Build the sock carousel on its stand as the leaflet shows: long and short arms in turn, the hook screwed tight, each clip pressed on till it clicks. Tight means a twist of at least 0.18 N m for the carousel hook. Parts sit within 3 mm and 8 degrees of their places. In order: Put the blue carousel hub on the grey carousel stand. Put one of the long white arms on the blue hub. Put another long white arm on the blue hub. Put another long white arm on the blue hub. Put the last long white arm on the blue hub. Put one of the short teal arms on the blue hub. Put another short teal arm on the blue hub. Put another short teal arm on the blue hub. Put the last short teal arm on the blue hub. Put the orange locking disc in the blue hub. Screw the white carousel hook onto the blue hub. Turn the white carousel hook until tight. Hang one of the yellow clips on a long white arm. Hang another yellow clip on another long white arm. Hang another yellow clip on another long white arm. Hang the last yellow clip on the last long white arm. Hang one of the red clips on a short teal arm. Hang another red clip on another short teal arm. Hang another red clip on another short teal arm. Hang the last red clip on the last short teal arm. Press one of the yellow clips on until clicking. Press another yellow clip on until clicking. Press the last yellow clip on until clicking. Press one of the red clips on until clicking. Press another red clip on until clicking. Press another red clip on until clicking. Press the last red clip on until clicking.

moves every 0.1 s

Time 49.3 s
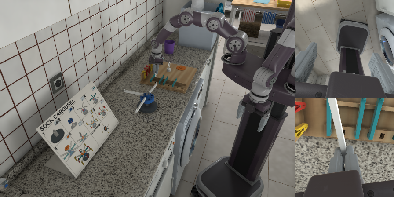C537 R515715620500600501600500497008e559611597 L612677445501600500439500579094e649565467

R499477474499453499500
R499484474500452500500
R500489474500452500500
R500491474499452499500
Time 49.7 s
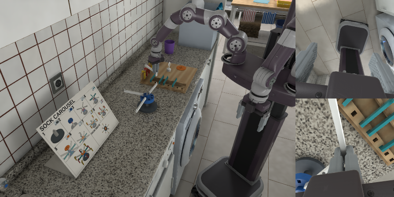C537 R514709609500600500576500565008e559603590 L612677445501600500439500579094e649565468

R500492475499452500500
R500494474500453500500
R499495474500453500500
R499496475500452500500
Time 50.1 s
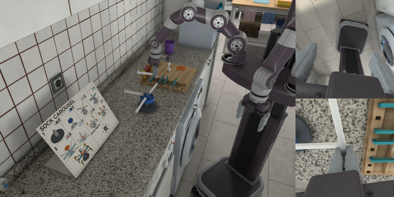C537 R513707598500600500513500599008e559600583 L612677445501600500439500579094e649565468

R500497475500452500500
R500498475500453500500
R500499475499453500500
R500499475499452500500
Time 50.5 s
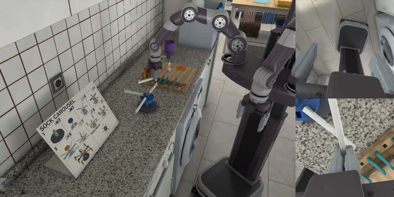C537 R512707586500600500443500582008e558598577 L612677445501600500439500579094e649565468

R500499475500452501500
R500498474500453501500
R500498474499453500500
R499498475499453500500
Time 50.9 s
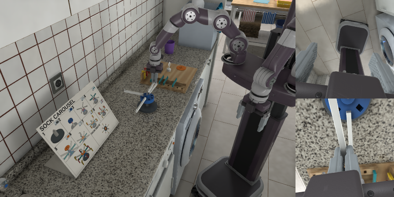C537 R511707575501600500403501523008e557598570 L612677445500600500439500579094e649565468

R499499475500453501500
R500499475500452501500
R500499475500452500500
R499499475499453500500
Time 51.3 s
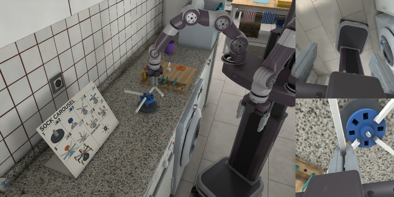C537 R510707564501600500413501451008e557598564 L612677445500600500439500579094e649565468

R499501476499455501500
R500505478499458501500
R501511482500466500500
R501516487500475500500
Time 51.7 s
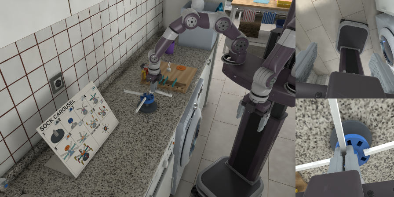C537 R510711555501600500454501411008e555601558 L612677445500600500439500579094e649565468

R500515493499487501500
R501511498
R502505500
R502500500500500500500
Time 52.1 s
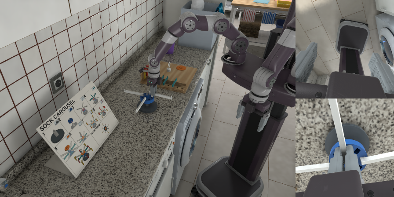C537 R509715554500600499460499408008e554604557 L612677445500600500439500579094e649565468

hold
hold
R501499500
R501501500501500500500
R501503500501500501500
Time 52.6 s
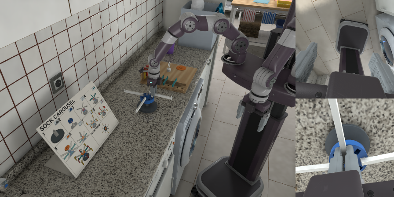C537 R509716554500600500461500408008e554605557 L612677445500600500439500579094e649565468

R501504499501500501500
R502504499
R501504500
R501505501
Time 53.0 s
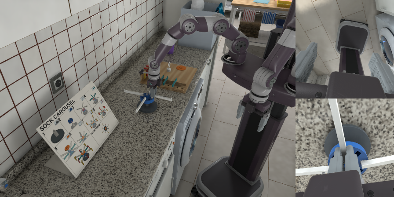C537 R509718554500600501461501408008e553607556 L612677445500600500439500579094e649565468

R501505500
R502504500
R502504500
R502504500
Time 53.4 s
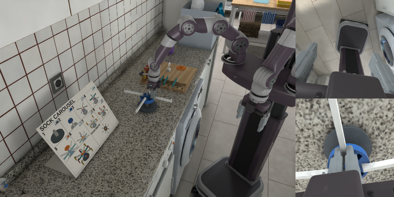C537 R509721554500600501460501408008e552609556 L612677445500600500439500579094e649565468

R501504500
R501503500
hold
hold
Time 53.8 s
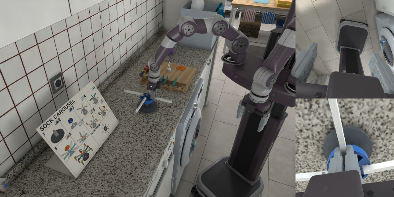C537 R509722554499600501460501408008e552610556 L612677445500600500439500579094e649565468

R502500500500500500510
R502500500500500500509
hold
hold
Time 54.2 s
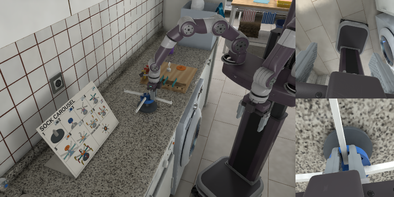C537 R509722554500600501460501408017e552610556 L612677445500600500439500579094e649565468

R501492500
R501479500
R503473503500508500500
R508476509500521499500
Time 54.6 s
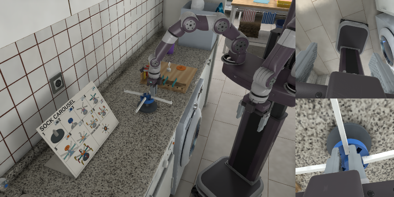C537 R510714555499600501452500412017e554604557 L612677445501600500439500579094e649565468

R511484515500533499500
R513492519500542500500
R514497521500547500500
R514499521500548500500
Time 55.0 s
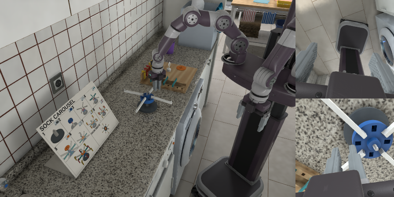C537 R515711563500600500408500460017e557599562 L612677445500600500439500579094e649565468

R514499520500547499500
R514499520500547499500
R515499520500547500500
R515499520500547500500
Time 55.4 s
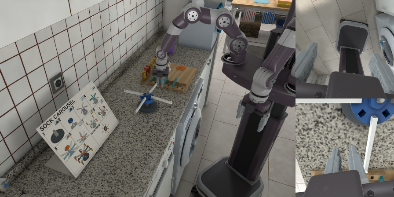C537 R521711572500600500405500531017e559596568 L612677445501600500439500579094e649565468

R514499521500547499500
R514499521501547499500
R514499520501548500500
R515499520500548500500
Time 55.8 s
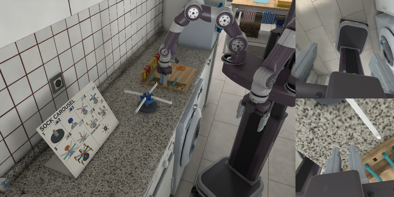C537 R527712581500600500450500587017e562595574 L612677445501600500439500579094e649565468

R514498521500547500500
R515499521500547499500
R514499520500547500500
R514499520501547500500
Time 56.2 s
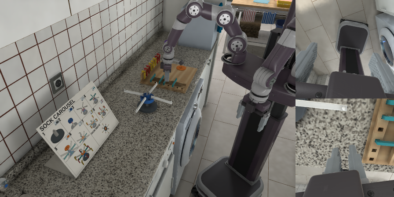C537 R533711591500600499521501598017e565593580 L612677445500600500439500579094e649565468

R514499520501547499500
R514500520500547500500
R515501521500547500500
R515503521500548500500
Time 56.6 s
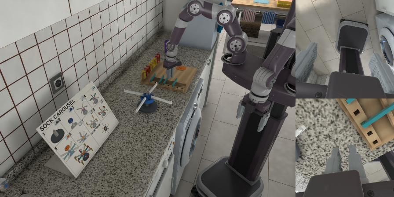C537 R539712600500600499581501559017e567593586 L612677445500600500439500579094e649565468

R514505520500548500500
R514507520501547500500
R514512520501546500500
R514518519500544500500
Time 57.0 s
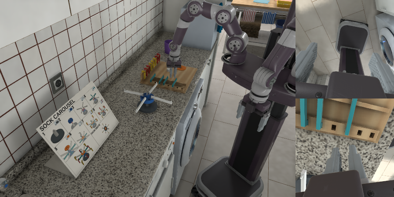C537 R544717609500600500600500491017e569596593 L612677445500600500439500579094e649565468

R511523515500535500500
R508528509501523500500
R505525504501512500500
R502517501500504500500
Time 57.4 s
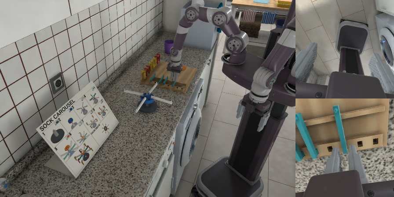C537 R547729613500600500592500461017e568605599 L612677445500600500439500579094e649565468

R501509500
hold
hold
hold
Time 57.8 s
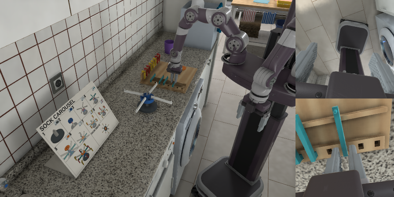C537 R547730613500600500592500461017e567608600 L612677445500600500439500579094e649565467

R501504500
R500509501
R500512501
R501512500
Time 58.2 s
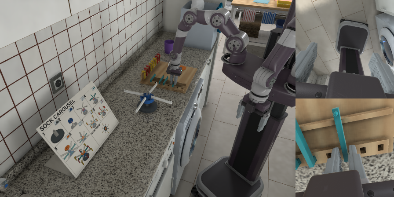C537 R547735613500600499592499461017e566611600 L612677445500600500439500579094e649565468

R501507499500500501500
hold
hold
hold
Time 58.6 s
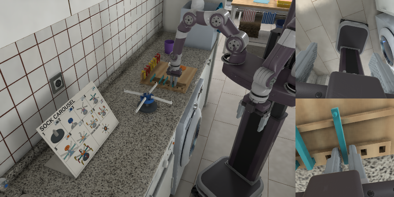C537 R547736613500600499592500461017e566613601 L612677445500600500439500579094e649565467

hold
R501499500500500500483
hold
hold
hold
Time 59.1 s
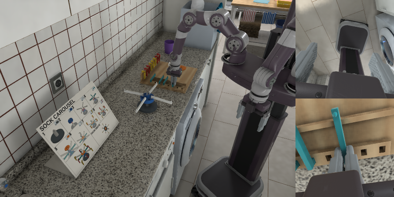C537 R547736613500600499592500461008e566613601 L612677445500600500439500579094e649565467

R501492500
R501479500
R500467498500499500500
R497459495500498500500
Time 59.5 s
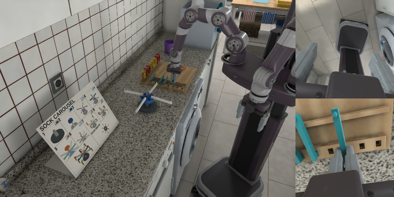C537 R546728613499600500592501461008e568606599 L612677445501600500439500579094e649565467

R488457488500494499500
R476458478499489499500
R467466468499485499500
R460476463500482500500
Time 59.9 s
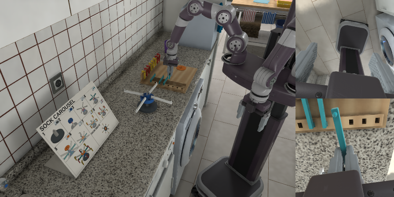C537 R537711604500600500597500476008e568593589 L612677445500600500439500579094e649565468

R456486460500481500500
R455493459499480500500
R456497458499479501500
R456498458499479501500
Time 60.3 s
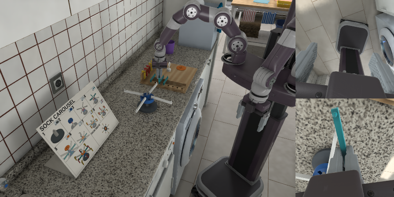C537 R517707587501600501600499506008e560596576 L612677445500600500439500579094e649565468

R458500459499480501500
R460502462499482501500
R467508469500485501500
R478516478500489501500
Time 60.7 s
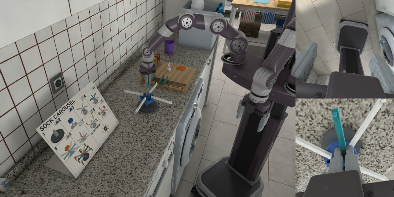C537 R499709571501600501595499532008e552606567 L612677445500600500439500579094e649565468

R489518488499494501500
R496514495
R500508499
R502503500
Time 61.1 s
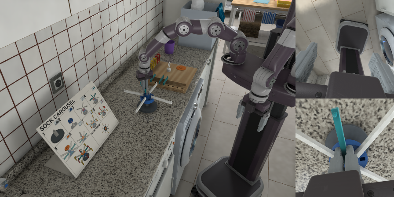C537 R496715568500600500593500537008e549613565 L612677445500600500439500579094e649565468

hold
hold
hold
R502500500
R502501500
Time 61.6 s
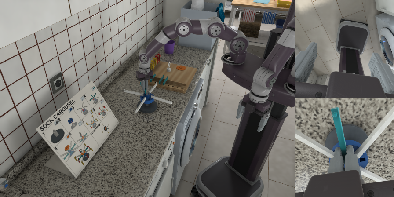C537 R496716568500600500593500537008e549614565 L612677445500600500439500579094e649565468

R502502500
R501503500
R501504500
R502505500
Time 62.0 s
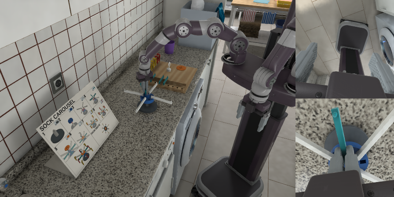C537 R496718568500600500593500537008e549615565 L612677445500600500439500579094e649565468

R502504500
R501504500
R501504500
R502504500
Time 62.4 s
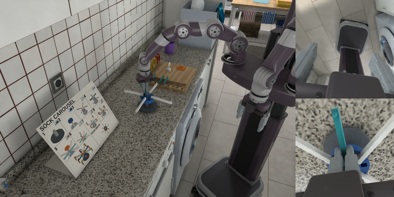C537 R496720568500600500593500537008e548617565 L612677445500600500439500579094e649565468

R502504500
R501504499
hold
R502500500
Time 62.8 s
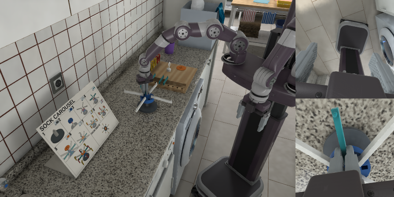C537 R496722568500600500593500537008e548619565 L612677445500600500439500579094e649565468

hold
R502500500501500500500
hold
hold
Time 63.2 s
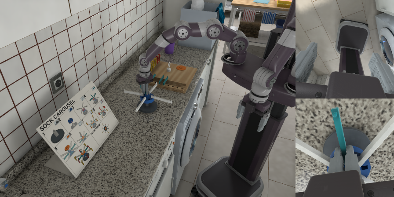C537 R496722568500600501593500537008e548618565 L612677445500600500439500579094e649565468

R502500500500500500510
R502500500500500500509
hold
hold
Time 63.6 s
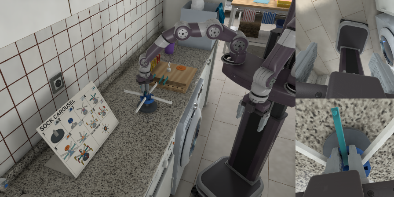C537 R496722568500600501593500537017e548619565 L612677445501600500439500579094e649565468

R502494499
R501483499
R504474504500502500500
R514476517500508500500
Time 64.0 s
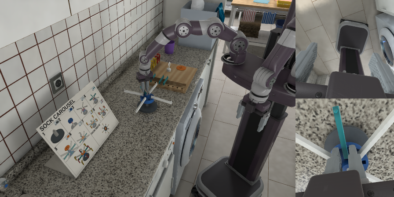C537 R496716569500600501593500536017e549613565 L612677445501600500439500579094e649565468

R523483531500514500500
R530491543500519500500
R535496551500522499500
R537498553500523499500
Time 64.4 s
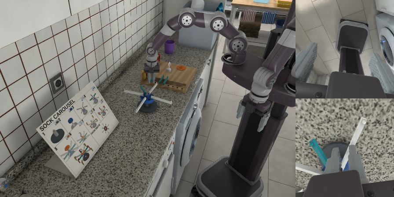C537 R508712586500600500600500510017e555604576 L612677445500600500439500579094e649565468

R538500553500523500500
R537503552500523500500
R536509550500522499500
R532520544501519499500
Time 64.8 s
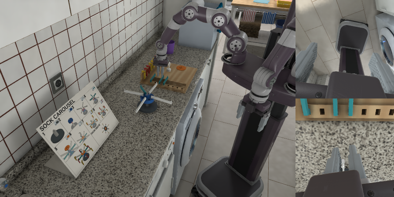C537 R524714609500600499597500476017e562601591 L612677445500600500439500579094e649565468

R525529535501515499500
R516532521501509500500
R508530510501504500500
R504521503501502500500
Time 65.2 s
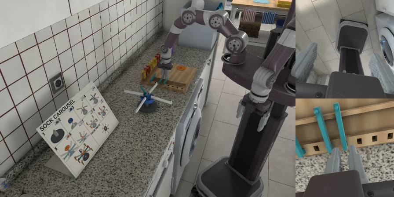C537 R531727619500600499592500461017e563611600 L612677445500600500439500579094e649565467

R502512500
hold
R502501500
hold
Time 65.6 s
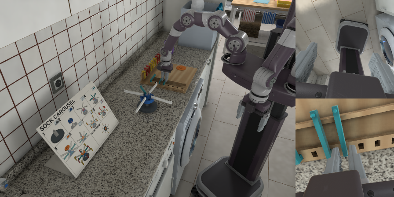C537 R532731619500600500592500460017e562614600 L612677445500600500439500579094e649565467

R501499500
R500500500
R500503501
R500507501500499501500
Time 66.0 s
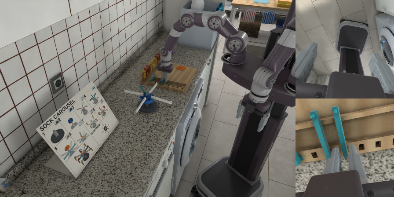C537 R531732620500600500592500460017e562615600 L612677445500600500439500579094e649565467

R501511501
R502512500
R501506500
hold
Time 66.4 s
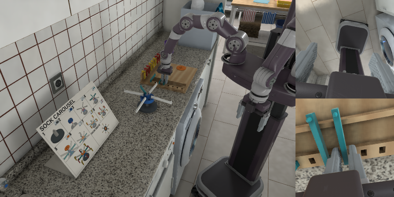C537 R531736620500600500592500461017e561619601 L612677445500600500439500579094e649565467

hold
R502499499500500500483
hold
R501499500
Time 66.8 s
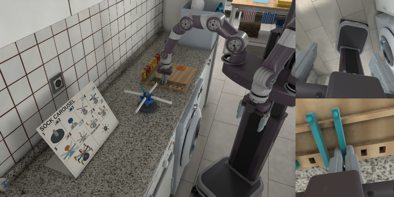C537 R531736620500600500592500461008e561619601 L612677445500600500439500579094e649565467

hold
R501498500
R501489500
R501476500
R500464496500495500500
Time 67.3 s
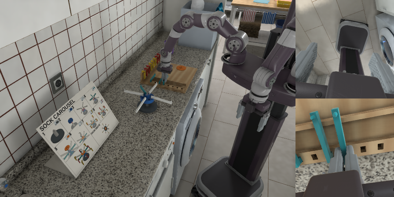C537 R531731620499600500592501461008e562615600 L612677445501600500439500579094e649565467

R499456491500488500500
R496458484499475500500
R492464475499461499500
R490473470500454499500
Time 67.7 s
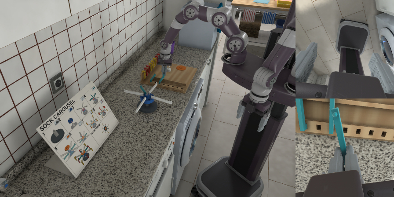C537 R529714613499600500600501497008e565600594 L612677445500600500439500579094e649565467

R490481469500452500500
R490487469499452500500
R490490469499452500500
R490493469500452500500
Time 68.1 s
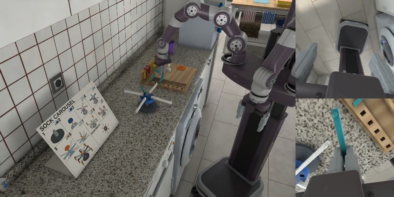C537 R523708600500600500576501565008e563595585 L612677445501600500439500579094e649565468

R490495469500452500500
R490497469500453500500
R490498470499453500500
R490499470499453501500
